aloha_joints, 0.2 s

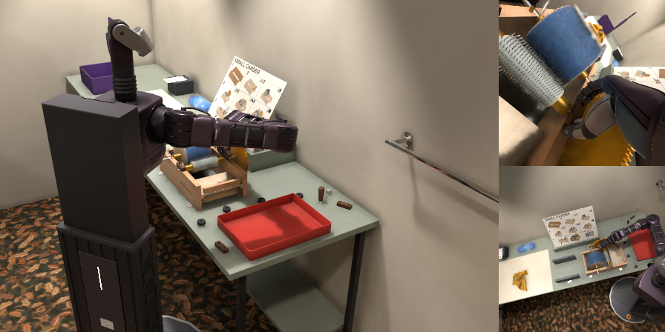R joints 72 55 -88 117 55 -47 15, 479 -110 115, 16 -8 -98, 59 81 2, 47, tips 13 8 105, 20 67 105, 6 67 105, -8 36 47, -18 35 43. Torso joints 682. Base. Camera -1073 -824 963, 82 33 -47, 37 -93 1
[1.251, 0.952, -1.542, 2.040, 0.964, -0.826, 0.256, 0.58, 0.013, 0.008, 0.105, 0.020, 0.067, 0.105, 0.006, 0.067, 0.105, -0.008, 0.036, 0.047, -0.018, 0.035, 0.043, 0.682, 0.000, 0.000, 0.000]

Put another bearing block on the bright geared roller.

[1.248, 0.951, -1.543, 2.035, 0.962, -0.822, 0.252, 0.39, 0.014, 0.029, 0.102, 0.019, 0.056, 0.104, 0.005, 0.057, 0.103, -0.008, 0.036, 0.047, -0.018, 0.035, 0.042, 0.682, 0.000, 0.000, 0.000]
